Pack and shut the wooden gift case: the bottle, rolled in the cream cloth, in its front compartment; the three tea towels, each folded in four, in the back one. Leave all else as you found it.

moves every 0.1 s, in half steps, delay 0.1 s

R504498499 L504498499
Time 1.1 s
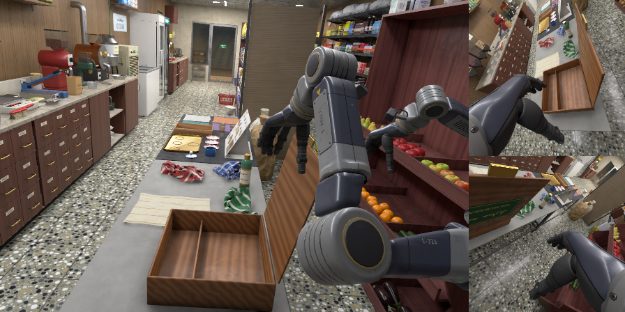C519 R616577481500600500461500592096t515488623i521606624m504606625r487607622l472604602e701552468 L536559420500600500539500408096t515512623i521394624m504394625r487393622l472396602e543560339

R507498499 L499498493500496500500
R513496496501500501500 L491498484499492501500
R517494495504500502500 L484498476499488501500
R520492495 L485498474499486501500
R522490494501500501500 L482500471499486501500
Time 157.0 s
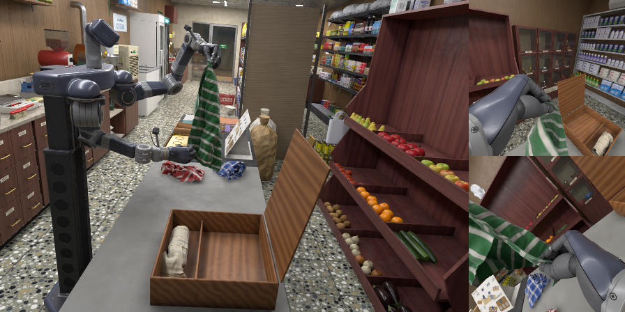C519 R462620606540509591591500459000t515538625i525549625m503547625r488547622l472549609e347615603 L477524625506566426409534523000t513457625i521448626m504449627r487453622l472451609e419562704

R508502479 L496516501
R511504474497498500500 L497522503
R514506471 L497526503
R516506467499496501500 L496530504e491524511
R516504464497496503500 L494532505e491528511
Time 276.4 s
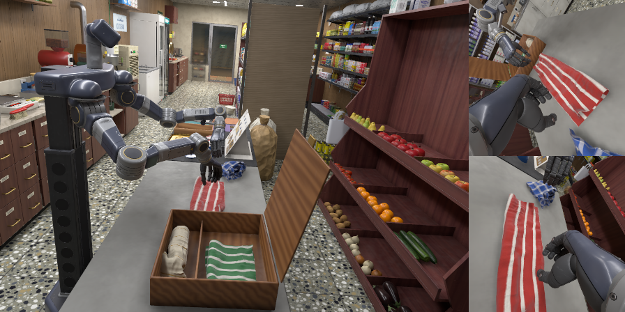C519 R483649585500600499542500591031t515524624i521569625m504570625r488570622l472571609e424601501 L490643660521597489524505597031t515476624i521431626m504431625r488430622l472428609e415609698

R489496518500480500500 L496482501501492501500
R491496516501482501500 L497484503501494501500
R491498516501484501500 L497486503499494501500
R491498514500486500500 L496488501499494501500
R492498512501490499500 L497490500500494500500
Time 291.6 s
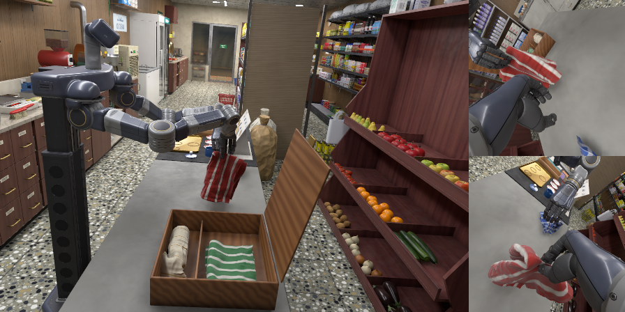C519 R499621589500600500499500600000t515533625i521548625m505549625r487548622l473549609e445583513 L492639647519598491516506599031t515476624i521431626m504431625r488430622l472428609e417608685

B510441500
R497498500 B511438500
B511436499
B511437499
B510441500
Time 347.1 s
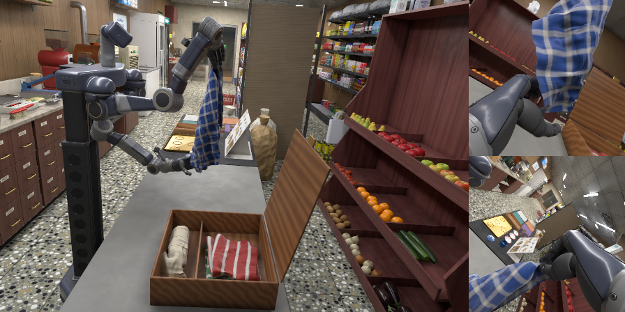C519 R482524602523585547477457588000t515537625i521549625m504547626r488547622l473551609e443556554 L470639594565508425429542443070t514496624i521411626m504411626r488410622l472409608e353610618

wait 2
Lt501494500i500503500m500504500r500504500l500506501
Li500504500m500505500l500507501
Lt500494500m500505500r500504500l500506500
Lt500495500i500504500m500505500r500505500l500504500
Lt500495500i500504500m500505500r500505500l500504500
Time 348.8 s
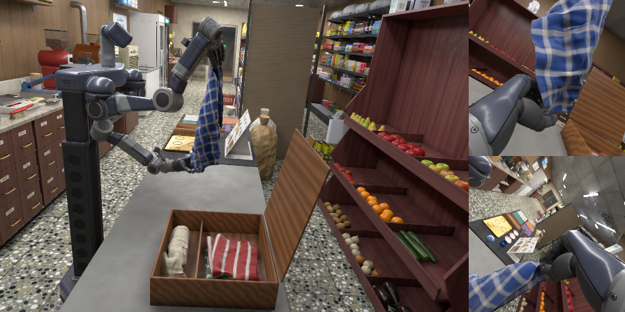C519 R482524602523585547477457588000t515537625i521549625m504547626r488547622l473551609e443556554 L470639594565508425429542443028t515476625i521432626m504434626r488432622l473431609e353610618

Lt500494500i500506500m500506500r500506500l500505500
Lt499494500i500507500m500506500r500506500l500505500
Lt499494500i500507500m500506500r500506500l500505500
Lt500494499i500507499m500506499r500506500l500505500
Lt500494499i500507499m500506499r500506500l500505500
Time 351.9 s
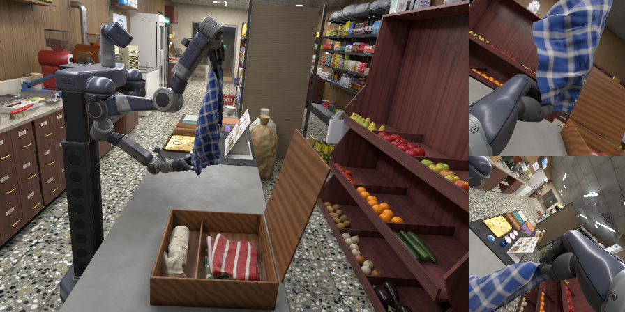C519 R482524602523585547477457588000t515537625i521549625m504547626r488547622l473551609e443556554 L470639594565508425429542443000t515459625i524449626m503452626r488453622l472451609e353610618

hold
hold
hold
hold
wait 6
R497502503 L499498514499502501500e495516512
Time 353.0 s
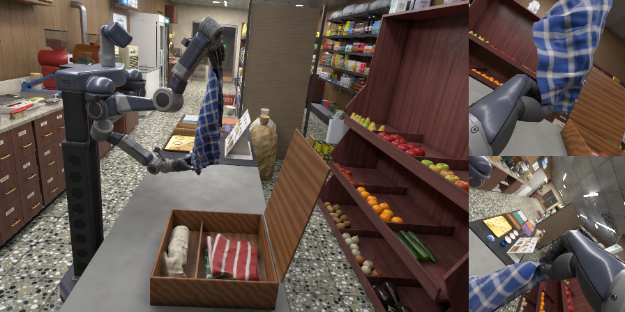C519 R482524602523585547477457588000t515537625i521549625m504547626r488547622l473551609e443556554 L470639594565508425429542443000t515459625i524449626m503452626r488453622l472451609e353610618

R496506501499502501500 L503498527500504503500e489526521
R496510501497504503500e497506484 L505496536498504504500
R496512501498504504500e495508483 L506496540498504504500e498520513
R497514500498504504500e497510484 L506496543497506505500e499520514
R497514500500504506500e498510486 L507498547498506507500e504518513
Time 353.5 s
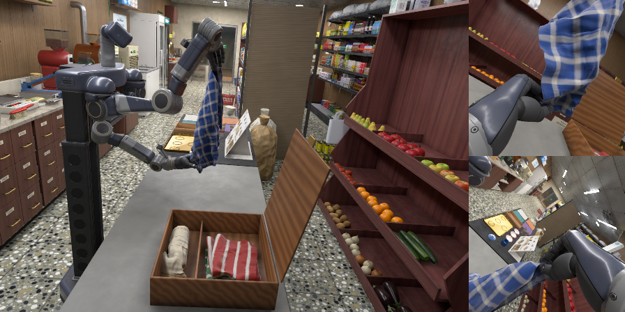C519 R481527602522586546480458589000t515537625i521549625m504547626r488547622l473551609e442559551 L471639601562510422426539446000t515459625i524449626m503452626r488453622l472451609e351616623

R497514500500504506500e497510484 L506496551498506507500e508518512
R497518500497504505500e497512484 L507496556498506507500e508526517
R496518501497504505500e497512484 L509496559498508507500e508536527
R496518501498506507500e497514484 L509496561497508508500e508544539
R497522500498506507500e496518487 L509494564498510510500e507552553
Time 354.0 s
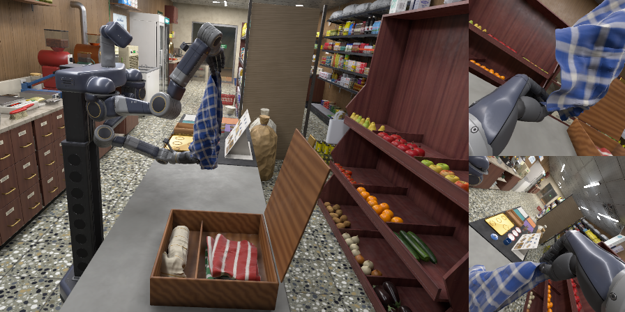C519 R481531601519588543487459590000t515537625i521549625m504547626r488547622l473551609e441562546 L474638615556513418420533450000t515458625i524449626m503452626r488453622l472451609e353624629

R496524498498506507500 L508492566500510508500e513552553
R496524496497508508500 L505488568502510509500e520544546
R496526496495510510500 L503486570504512510500e526540544
R495528494495510510500 L503484572506512510500e534540550
R495530494498512510500 L504482574508514509500e538542560
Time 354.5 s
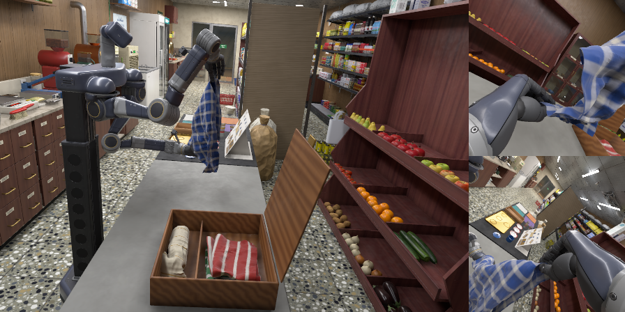C519 R481539599515591539497461592000t515537625i521550625m504547626r488547622l473551609e440568543 L476636633546519413412526460000t515458625i524449626m503452626r488453622l472451609e358637643

R495530494497512511500e490522477 L503480575509514510500e541546576
R495532494497512511500e485516471 L501478574509514510500e539546594
R493532493497512511500e487520474 L501476574511514509500
R493532493497512511500e490524482 L500476572511514509500
R493532493497514511500e490522482 L499472565512514508500
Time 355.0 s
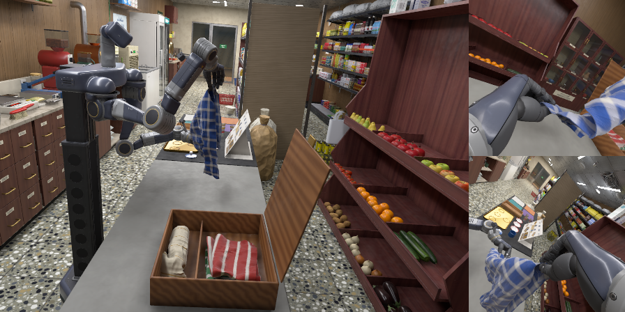C519 R480547597510593536510463592000t515537625i521550625m504547626r488547622l473551609e438573538 L477632651533531411406522473000t515458625i524449626m503452626r488453622l472451609e366646663

R495532491498514513500 L500464557514514504500
R494532490498516513500 L502452544517514501500
R492530488499516511500 L504442534518514500500
R494530487499516511500 L503434524520514495500
R494528487501518513500 L503432519520512495500
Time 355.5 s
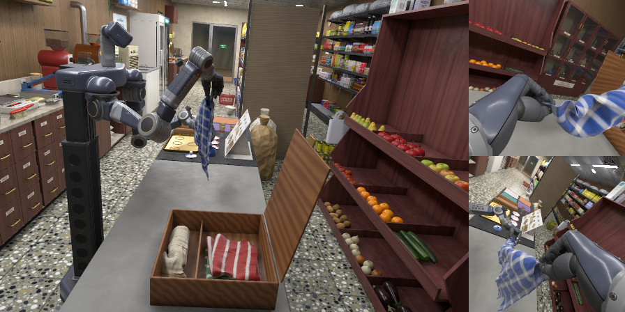C519 R479556594504594533527467590000t515537625i521550625m504547626r488547622l473551609e434580533 L477622665519545413403520489000t515458625i524449626m503452626r488453622l472451609e373643708

R494528487502518511500 L502432514520512495500
R492528488501516510500 L501432513519512494500
R492526488501516510500 L502434509516510494500
R492524491502514511500 L501434504512510495500
R493522493502514511500 L501434499507508496500e543444542
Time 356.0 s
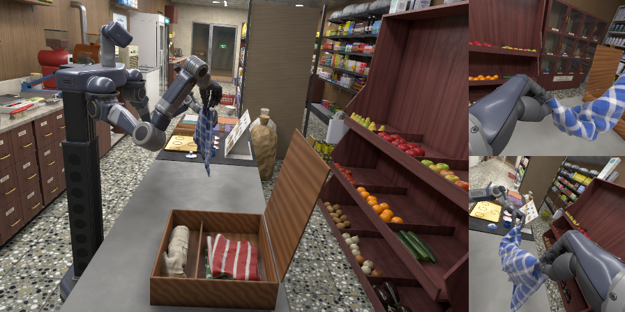C519 R477565591499594534546470584000t515537625i521550625m504547626r488547622l473551609e430589529 L478602669512561421404526506000t515458624i524449626m503452626r488453622l472451609e390627731

R493520493502512509500 L503436495507506496500
R493520493502510509500 L503438495504506496500
R493518493502510509500 L502440493502506496500
R496516493501510507500 L502442490502504496500
R495516494501510507500 L502444493503504497500
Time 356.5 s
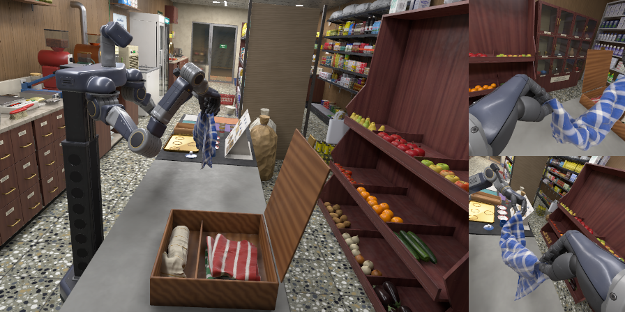C519 R476571589495593537558473577000t515537625i521550625m504547626r488547622l473551609e427593527 L479585668509564424405529513000t515458624i524449626m503452626r488453622l472451609e400614738

R495516494503510506500 L502448493503504497500
R496514496503508506500 L500452492500504497500e526458511
R496512496503506506500e491508492 L500458494500504497500e521464508
R496510496503506506500 L500462494501504499500
R496510496501506504500 L500464494501502499500
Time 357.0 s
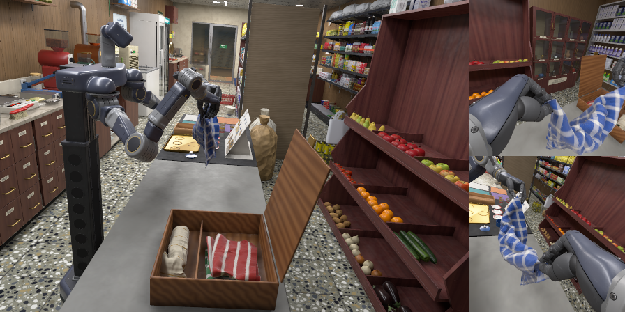C519 R476575588492592539565475572000t515537625i521550625m504547626r488547622l473551609e424597526 L480573666507565425406530517000t515458624i524449626m503452626r488453622l472451609e407603740

R495508497500506503500 L499470496501502499500
R496504498 L499482499
hold
hold
L497500500
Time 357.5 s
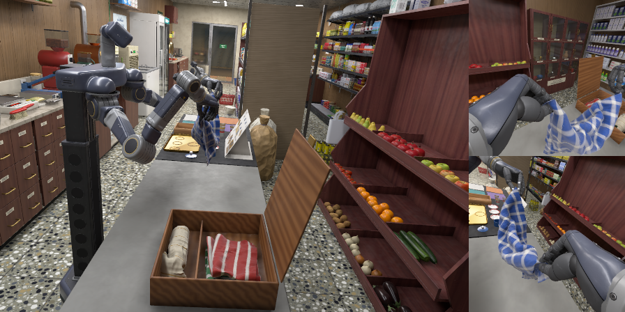C519 R475576587492591540568476570000t516537625i521550625m504547626r488547622l473551609e423598525 L480568666507566425407530519000t515458624i524449626m503452626r488453622l472451609e409600741

hold
hold
hold
L497500497
hold
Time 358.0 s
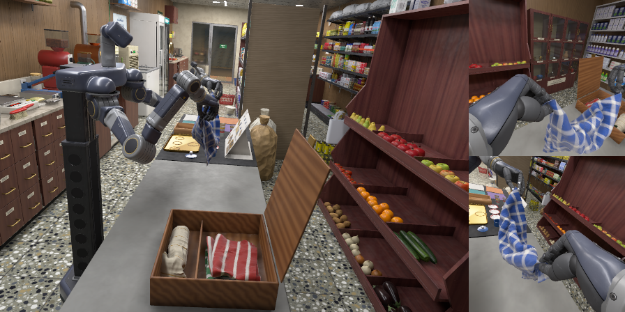C519 R475576587492591540568476570000t516537625i521550625m504547626r488547622l473551609e423598525 L480568666507566425407531519000t515458624i524449626m503452626r488453622l472451609e409600741

R497498500501500501500
hold
hold
hold
R497504497501502501500t502520492i499489496m500495497r499501500l499502501 L497488497501500499500
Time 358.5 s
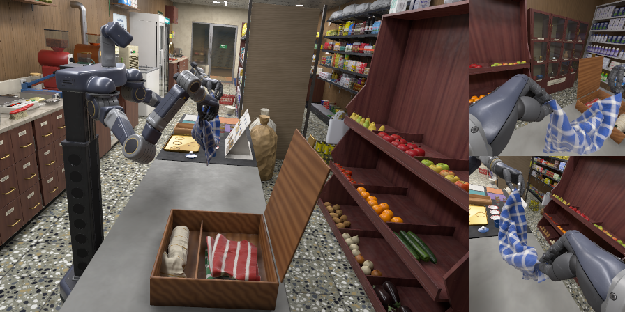C519 R475576587491591540568476570000t516537625i521550625m504547626r488547622l473551609e423598525 L480568665507566425407530519000t515458624i524449626m503452626r488453622l472451609e409600741

R495508494503506503500t500505498i500504501m499510501r498513502l498511503 L497478494
R495512491503508506500t500481501i501528503m499530503r498530502l497525503 L499472493500502497500
R494512490504508507500t500468500i500534501m500537501r500537500l499530500 L498470491
R494514490504508507500t500469500i500532499m501526499r501523499l502525497 L498466491
R494514490504510507500i500517497m501514497r502511498l502515497 L500462492500500497500
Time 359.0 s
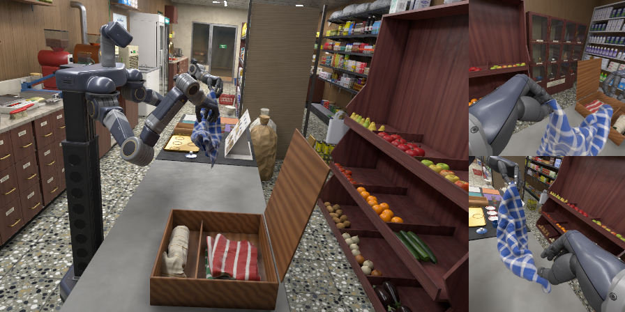C519 R474579585489590543573478565048t515515626i521577629m503579628r486581623l470580611e420602525 L481562664507566425407532520000t515458624i524449626m503452626r488453622l472451609e413595740

R492516488505510509500t500494499i500509498m501507498r501506498l502507498 L499460490500502497500e516466499
R492518488506512510500l501503499 L499458490500502497500
R494520487506512510500i500501499m500502500 L499456490
R494524487508512509500r500501500 L499458490500502497500
R492526488508512509500 L499460490
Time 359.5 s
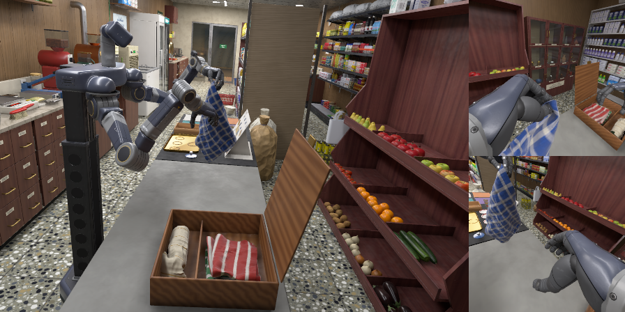C519 R473584583486586549581481556070t515504624i521589625m504589625r487589621l472591608e415608524 L481551661507566426408533521000t515458624i524449626m503452626r488453622l472451609e417586740

R491528490509512510500 L499462490
R491532490512514511500 L498464491
R491534490514514509500 L498466491
R492536491514514509500 L498468491500502500500e507468496
R491536492514512509500e465538509 L499468493e509468495
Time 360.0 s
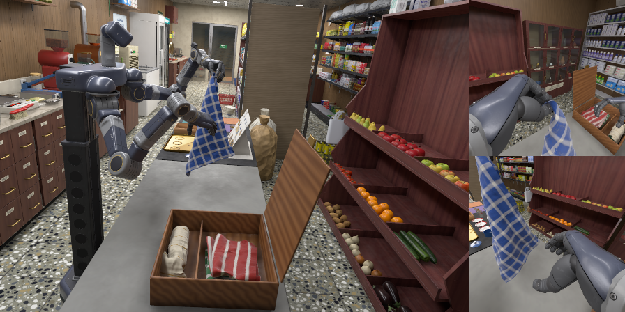C519 R471593580485578560589484543070t515504624i521589625m504589625r487590621l472591608e407618527 L482541659507566426409534522000t515458624i524449626m503452626r488453622l472451609e420577738

R491538492514514509500 L499468493
R491538490514514509500 L498466491
R492538491514514509500 L498464491
R491540492515514511500 L499466493
R489538491515514511500 L499466493
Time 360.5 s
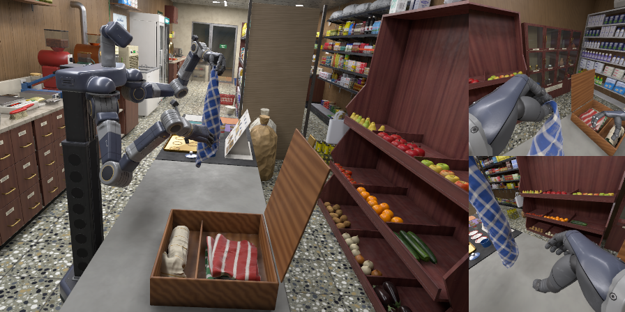C519 R470603578488568572595487528070t515504624i521589625m504589625r487590621l472591608e397630532 L482532656507566426409534522000t515458624i524449626m503452626r488453622l472451609e423570736

R491538492514514509500 L498468491500502500500
R490536495514514509500 L499472493
R489534497515514508500 L497476494
R489530499515514505500 L497484497
R491526502514516504500 L497490500
